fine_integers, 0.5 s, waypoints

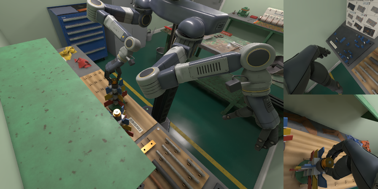R 401 37 264, 1 0 -100, 97 -24 1, 23, tips 13 25 124, 24 62 125, 6 64 126, -11 43 56, -22 42 51. L 179 620 423, 0 0 -100, 2 -100 0, 96, tips 15 12 123, 21 -106 124, 4 -106 125, -13 -107 122, -28 -104 102. Base. Camera 584 618 791, -38 -56 -74, -87 50 7
40146,3719,26359,24658,19342,133,2335,1316,2473,12434,2402,6218,12526,593,6398,12602,-1056,4302,5621,-2222,4165,5122,17901,62047,42267,31394,319,-55,9600,1506,1198,12309,2108,-10566,12423,400,-10619,12530,-1253,-10691,12154,-2813,-10437,10222,0,0,0

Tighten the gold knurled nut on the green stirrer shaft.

40099,3797,26232,24728,19314,-10,883,1622,3504,12187,2338,5794,12380,616,5697,12349,-1075,4328,5611,-2183,4164,5113,17907,62067,42261,31402,320,-51,9600,1506,1198,12309,2108,-10564,12424,400,-10618,12530,-1253,-10691,12154,-2813,-10437,10222,26,6,2
